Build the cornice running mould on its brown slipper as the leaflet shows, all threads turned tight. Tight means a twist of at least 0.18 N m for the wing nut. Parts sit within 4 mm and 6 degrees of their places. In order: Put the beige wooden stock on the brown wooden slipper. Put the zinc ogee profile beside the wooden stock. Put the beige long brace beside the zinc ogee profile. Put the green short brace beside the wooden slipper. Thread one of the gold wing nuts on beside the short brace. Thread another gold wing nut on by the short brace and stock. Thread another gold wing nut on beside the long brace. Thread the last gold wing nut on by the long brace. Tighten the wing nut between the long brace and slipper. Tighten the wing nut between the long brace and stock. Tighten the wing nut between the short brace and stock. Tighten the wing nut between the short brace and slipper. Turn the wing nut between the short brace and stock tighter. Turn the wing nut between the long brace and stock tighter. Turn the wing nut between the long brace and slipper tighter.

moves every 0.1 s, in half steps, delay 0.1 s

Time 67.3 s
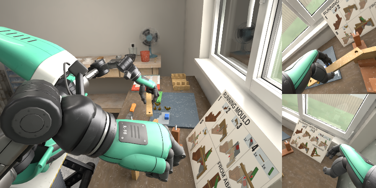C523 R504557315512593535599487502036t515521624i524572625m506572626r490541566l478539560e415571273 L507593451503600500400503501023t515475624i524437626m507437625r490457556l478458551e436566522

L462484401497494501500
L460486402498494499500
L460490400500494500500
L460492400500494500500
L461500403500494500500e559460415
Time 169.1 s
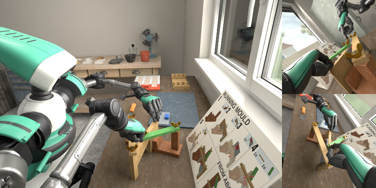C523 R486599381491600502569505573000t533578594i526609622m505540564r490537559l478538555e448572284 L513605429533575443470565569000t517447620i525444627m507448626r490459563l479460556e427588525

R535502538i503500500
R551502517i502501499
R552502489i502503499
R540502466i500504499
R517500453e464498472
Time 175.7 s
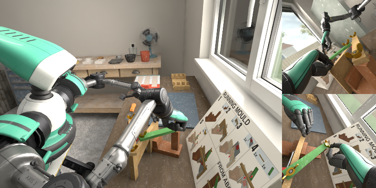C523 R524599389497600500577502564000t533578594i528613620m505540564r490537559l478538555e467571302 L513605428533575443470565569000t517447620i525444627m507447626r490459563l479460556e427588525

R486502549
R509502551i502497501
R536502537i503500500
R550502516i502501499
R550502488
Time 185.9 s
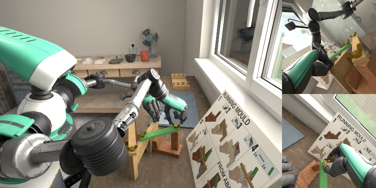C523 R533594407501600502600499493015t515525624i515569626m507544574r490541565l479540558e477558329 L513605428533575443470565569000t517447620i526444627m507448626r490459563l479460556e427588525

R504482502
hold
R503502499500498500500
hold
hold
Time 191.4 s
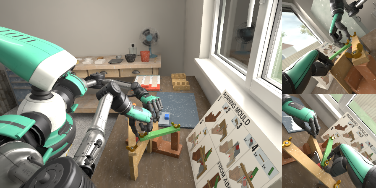C523 R498598395501600503598499518012t512527624i516565625m506543574r490541566l479539560e467562304 L513605428533575443470565569000t517447620i526444627m507448626r490459563l479460556e427588525

R504502500499564502500t504506499i500496499m500500499r500500499l500500499
R503502499499564502500t504509498i500493498m500500497r500500497l500500497e513454557 Le501504498
R504502497497560501500t506508499i500495499l501500497e502434554
R504500497498538499500t507507499i499495499m500500497r500500497
R502500496500516500500m500500497r500500497l501501498
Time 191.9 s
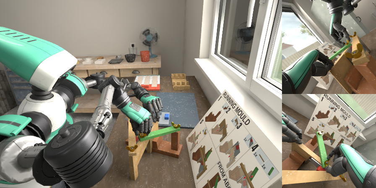C523 R498598395501600502593500463010t507528624i517564625m506544572r490541563l479539557e471551318 L513605428533575443470565569000t517447620i526444627m507447626r490459563l479460556e427588525

Rm500500497l500500498
Rt509505500i499497499m500500497r500501498l500501498
R502502496499498502500t508504500i499498500
R502502496499476502500t509503500i499500500m500500501r499500501l500500501
R502502496499450502500t508500500i498502500m500500504r500499503l500499502e482508454
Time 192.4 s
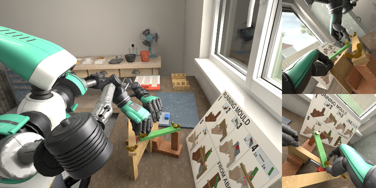C523 R498598395501600502591500458011t507528624i517564625m506544568r490541560l479540554e471549319 L513605428533575443470566569000t517447620i526444627m507447626r490459563l479460556e427588525

R501502498500436500500t507498500i499504500m500500506r500498504l501498503
R503500499500436500500i498504500m500500505l500499503
R502496501500454500500t503497500m500500502r500500502
R502490501501476498500t501499501m500500501r500500502
R504484502501488498500l500500501
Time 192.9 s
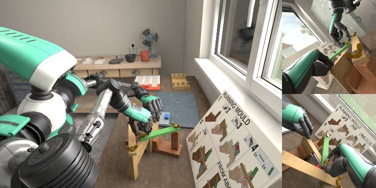C523 R498598395500600502600499504015t515526624i515569625m506543574r490539564l479538558e466553307 L513605428533575443470565569000t517447620i526444627m507448626r490459563l479460556e427588525

R504476500500492500500r500501501
R502472501
R502474501l500501501
R504484502
hold
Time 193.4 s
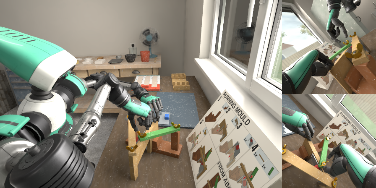C523 R498592395501600502599499510015t515525625i515569625m506543574r490540566l478539559e465552306 L513605428533575443470565569000t517447620i526444627m507447626r490459563l479460556e427588525

R503500499
hold
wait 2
R500496491500492500500t500503499i500499500
R494490480500484500500t500508498i501494499m500500499r500500499l501500499
R489490471500476500500t500503500i500498500m500500501r499500500l501500500
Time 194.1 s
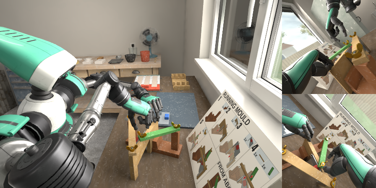C523 R498590393501600502599499514014t515527624i515568625m506543574r490540566l478539560e463552303 L513605428533575443470566569000t517447620i526444627m507447626r490459563l479460556e427588525

R487494467500470500500t500504499i500496499m500501500
R486496465500466500500t501509498i501491498m500500498r500500498l500500498
R486498465499464502500t500498500i499500500m499500500r500500501l500499500
R485500466499464502500m500500501r500500501
R487502467500464500500i499505501l500500501
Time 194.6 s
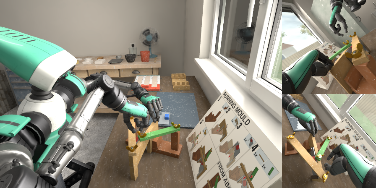C523 R494589385501600502592498539002t516535623i516560624m506543573r490540565l479539559e455557292 L513605428533575443470565569000t517447620i526444627m507448626r490459563l479460556e427588525

R487504467500464500500
R488506468499466502500
R492510474499474502500
R495512482500480500500
R497510492
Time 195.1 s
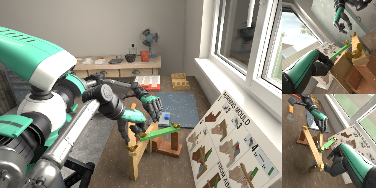C523 R490590377501600501576498565011t515528624i515565625m506544574r490540566l478539560e445564283 L513605428533575443470565569000t517447620i526444627m507448626r490459563l479460556e427588525

hold
hold
R504500500
Re498492499
R503500499499500502500e492484498 Le503502499
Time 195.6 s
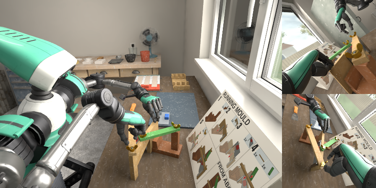C523 R489591376501600501573498568011t515528624i515565625m506544574r490540566l478539560e443565282 L513605428533575443470565569000t517447620i526444627m507447626r490459563l479460556e427588525

Re489476499
R503502499e487476499
Re487478499
Re491484500
hold
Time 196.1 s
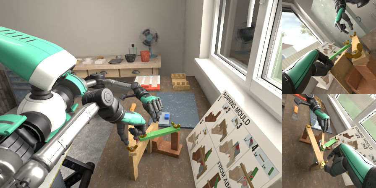C523 R489591376501600501573499568011t515528624i515565625m506544574r490540566l478539560e440560281 L513605428533575443470566569000t517447620i526444627m507447626r490459563l479460556e427588525

hold
hold
R502510501500494500500
R504518500501488498500
R504526500501488498500
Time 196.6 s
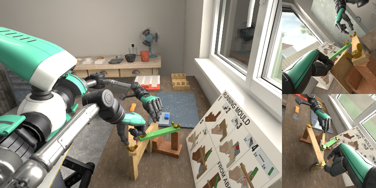C523 R489592376501600501571498570011t515528624i515565625m506544574r490540566l478539560e440559281 L513605428533575443470565569000t517447620i526444627m507447626r490459563l479460556e427588525

R503528499500490500500
R502528501
R502524501502504501500
R504516502502528501500
R504506500500554500500e507476508
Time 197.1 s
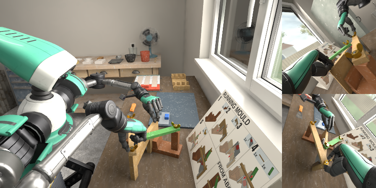C523 R489599376501600502573498568011t515528624i515565625m506544574r490540566l478539560e439562280 L513605428533575443470565569000t517447620i526444627m507448626r490459563l479460556e427588525

R503500499500568500500
R503500499500572500500
R504500500499572502500
R504500500499572502500t501501500
R504500500500572500500t501506499i500496499m500500499r500500499l501500499
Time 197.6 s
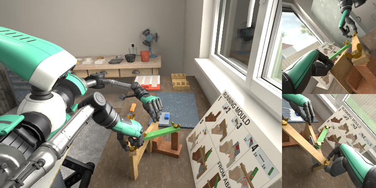C523 R489599376501600502598499518012t514527624i515566625m506544574r490540566l478539560e445555286 L513605428533575443470565569000t517447620i526444627m507448626r490459563l479460556e427588525

R503500499500572500500t502510498i501493498m500500497r500500497l501500497e545454556
R503500499500572500500t502509498
R503500499500572500500m500500497r500500497l501500497
R504500497501572503500m500500497r500500497l501500497e532462564
R504500497501566503500m500500497e517452563
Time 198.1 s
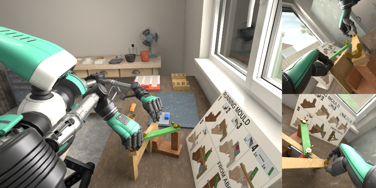C523 R489599376502600502589499455009t510529624i517564625m507544571r490540563l479539556e457545300 L513605428533575443470565569000t517447620i526444627m507447626r490459563l479460556e427588525

R504500497500544500500t506508499i500494499m500500497r500500497l500500498
Rt507509499m500500497r500501497l500500498
Rm500500497l500501498
Rt508507499i499495499m500500497r500501498l500501498
R501500498499496502500t508506499i499497499l500501499
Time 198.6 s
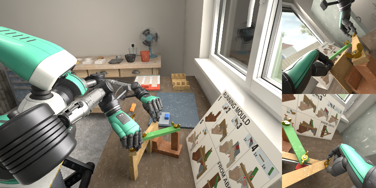C523 R490599376502600502575500434009t507529624i518563625m507544566r490541558l479540553e459538309 L513605428533575443470566569000t517447620i526444627m507447626r490459563l479460556e427588525

R501500498499474502500t508504499i499499499m500500501r500500501l500500501
R501500498499450502500t508500500i498503500m500500506r500499504l501498503e475514455
R501500498500436500500t506497501i498505501m500501507l500499505
R502500501500436500500t504496501i498505501m500500506r500500506
R504496502500454500500i498505501m500499504r500500505l500500503
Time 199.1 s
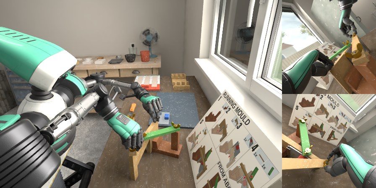C523 R489599376501600501595499470014t515527624i516567626m507544572r490540562l478539557e453543298 L513605428533575443470565569000t517447620i526444627m507448626r490459563l479460556e427588525

R504492502500476500500i499501500
R501484503500488500500l500500502
R502476501502492501500l500500502
R503472499502494501500
R503472499
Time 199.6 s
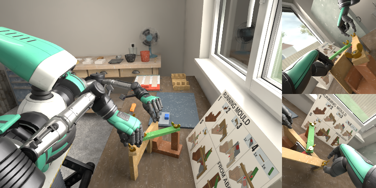C523 R489595376501600502599499483016t515525625i515569626m507543574r490540566l478539559e451544295 L513605428533575443470565569000t517447620i526444627m507448626r490459563l479460556e427588525

R504482502500500500500
R504494502
hold
hold
R500496520500492500500t500503499i500497499
R497490540500484500500t500508498i501491498m500501499r500500499l501500499e511480523
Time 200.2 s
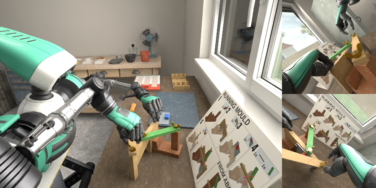C523 R489591376501600502599499484015t515525625i515568626m507543574r490540566l478539560e450543295 L513605428533575443470565569000t517447620i526444627m507448626r490459563l479460556e427588525

R495486557498474499500t500502500i500497500m500501501r499500500l501500500e516476532
R494484565500468500500t500507499i501493499m500500499r500500499l500500499e520482533
R494488570500464500500t501512497i502488496m500500497r500500497l500500497e522488532
R495490568500462500500t500499501i500502501m499500501r500500501l500501500
R495494564500462500500i499507502r500500501l500500501
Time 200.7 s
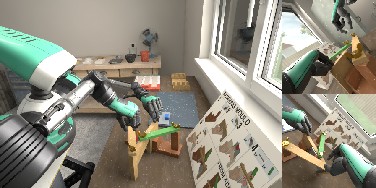C523 R487588392502600501599498511000t516537622i517555623m507544572r490540564l479539558e456539304 L513605428533575443470565569000t517447620i526444627m507447626r490459563l479460556e427588525

R496494560500462500500m500500502
R497496558500462500500
R498498556502462501500
R499502555502462501500
R500504553500462500500e519506525
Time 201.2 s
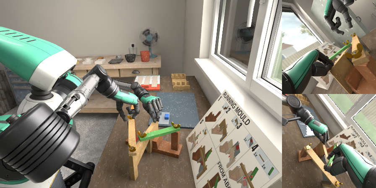C523 R486586408501600501590498544010t515529625i515565626m507544574r490540566l478539559e462540311 L513605428533575443470565569000t517447620i526444627m507447626r490459563l479460556e427588525

R499504550500462500500
R500506548500462500500
R500510547502462501500
R501510545502464501500
R502512543500464500500
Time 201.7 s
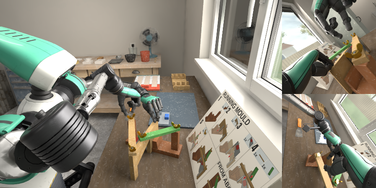C523 R485588421501600501569499572010t515529625i515565626m507544574r490540566l478539559e468543318 L513605428533575443470565569000t517447620i526444627m507447626r490459563l479460556e427588525

R502516538500466500500
R502518529500472500500
R503516521502478501500
R503510512502488501500
hold
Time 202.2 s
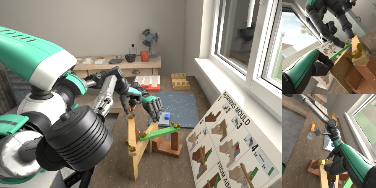C523 R485591429501600501548499588010t515529625i515565626m507544574r490540566l478539559e472548323 L513605428533575443470565569000t517447620i526444627m507447626r490459563l479460556e427588525

hold
hold
R504514500500496500500
R507528503502492501500
R505534503e504510502
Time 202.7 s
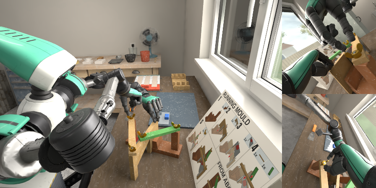C523 R486593430501600501546498589010t515529625i515565626m507544574r490540566l478539559e472549323 L513605428533575443470565569000t517447620i526444627m507448626r490459563l479460556e427588525

R504530502501502503500e500500500
R503518499500528500500e497486507
R503508499500554500500e493468521
R503502499500568500500
R504500500500570500500
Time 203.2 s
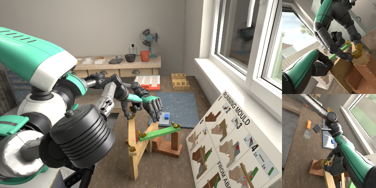C523 R486599430500600502566498575010t515529625i515565626m507544574r490540566l478539559e472547324 L513605428533575443470565569000t517447620i526444627m507447626r490459563l479460556e427588525

R504500500500570500500
R504500500500570500500t501500499
R505500498500570500500
R505500498500570500500i499501499e488468565
R505500498499570502500
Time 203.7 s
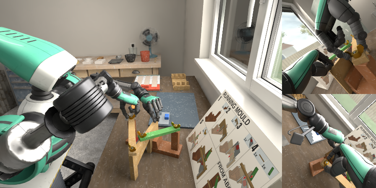C523 R486599430501600502598499521012t513527624i516564626m507544574r490540566l478539559e470538338 L513605428533575443470566569000t517447620i526444627m507447626r490459563l479460556e427588525

R505498498499570502500t503502500i498502500
R505498498500570500500
R504498497500566500500t505508499i500496499m500500499r500500499l501500499
R504498497500542500500t506514497i500491497m500500497r500500497l501500497
Rt507515497i500490497
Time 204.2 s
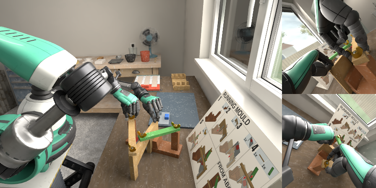C523 R486599430501600502593500463012t508526624i517563625m507544573r490540565l479539559e467534354 L513605428533575443470566569000t517447620i526444627m507447626r490459563l479460556e427588525

R503498495t508512498i500492498m500500497r500500497l501500497
Rt509510498i500494498m500500497r500500497l501501497
R502498496499498502500t509508499i500495499l500500498
R502498496499476502500t508505499i499498499m500500499r500501500l501500500
R502498496499450502500t508500500i499503500m500500503r500500503l500500503
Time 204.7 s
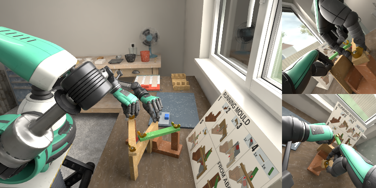C523 R486599430501600502593500464008t507529623i517562625m507544569r490540561l479539554e467534356 L513605428533575443470566569000t517447620i526444627m507447626r490459563l479460556e427588525

R501500498500436500500t507496501i498506501m500500505r500500504l500500504
R503498499500438500500i498506501m500500505r499501503l500500502
R502496501500456500500t503496501i498505501r500500502l500500502e502504457
R502492501500476500500i499502500r500500502l500500502
R501484503501486503500t500499500
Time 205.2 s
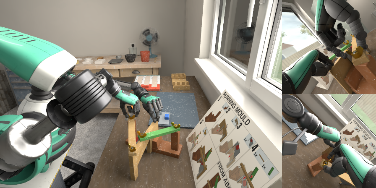C523 R486598430501600501599499510016t516525624i515569626m507543574r490540565l479539559e469535342 L513605428533575443470565569000t517447620i526444627m507447626r490459563l479460556e427588525

R502474501501490503500i500499500
R503472499
R502474501
R504484502
hold
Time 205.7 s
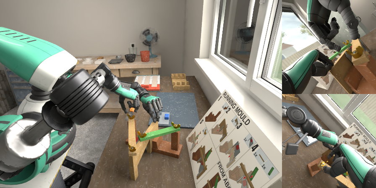C523 R486591430500600502599499515016t515525624i515568626m507544574r490540566l479539560e468534340 L513605428533575443470565569000t517447620i526444627m507447626r490459563l479460556e427588525

hold
R502500501
R502498501t500498500i500503499 L501518498
R499484497t500492500i500508499 L501502498
R495466491t500490500i500511500 L501482498
R489448482 L501458498i497508497
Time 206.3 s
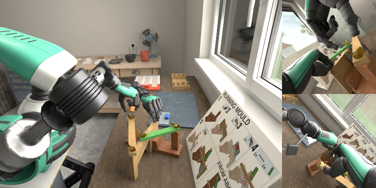C523 R486589429500600502599500515022t515521624i515573625m507544574r490540566l479539560e468534340 L513604428532576444470565570000t517449621i525445627m506449626r490459563l479460556e427588525

R481440475 L498436499
R475446473 L493426501t499509502i499499499m500495500l500500501e501472503
R477462474 L489422506t498524504i500485501m501484501r500500502l500500502
R486482482 L481418513t499531503i501479500m501471502l500501502
L471416520t498530501i499484499m500478500l500500502
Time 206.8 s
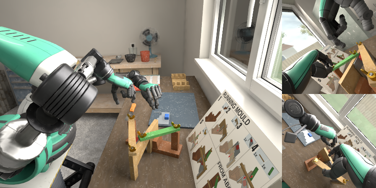C523 R481576423501600502599499515031t515515624i515579625m507544574r490540566l479539560e463529334 L511587429532576444469564570009t516463624i525438627m507441626r490459564l478461558e428583526

L459422527i499487499m499485499r500501502
L448436531t500508500i499493499
L453454529
L464468521
L482484511
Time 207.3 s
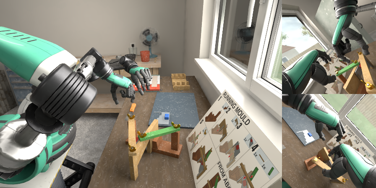C523 R480576423500600502599499515031t515515624i515579625m507544574r490540566l479539560e463529333 L500569437532576444469564570051t515486625i524421625m506421625r490460566l478461559e416575529

R502500501
hold
hold
hold
hold
R498500499
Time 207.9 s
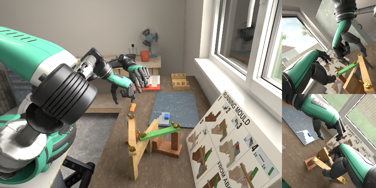C523 R481576423500600502599500515031t515515624i515579625m507544574r490540566l479539560e463529333 L499569437532576444469564570051t515486625i524421625m506421625r490460566l478461559e415575529

R496498498
hold
hold
R500500500
hold
hold
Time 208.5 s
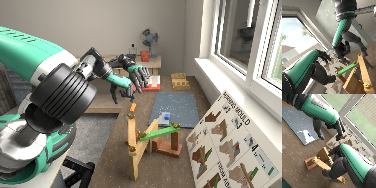C523 R480576423500600502599500515031t515515624i515579625m507544574r490540566l479539560e463529333 L499569437532576444469564570051t515486625i524421625m506421625r490460566l478461559e415575529

hold
hold
hold
hold
hold
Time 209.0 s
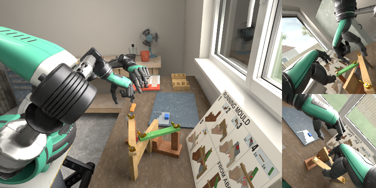C523 R480576423500600502599500515031t515515624i515579625m507544574r490540566l479539560e463529333 L499569437532576444469564570051t515486625i524421625m506421625r490460566l478461559e415575529

done
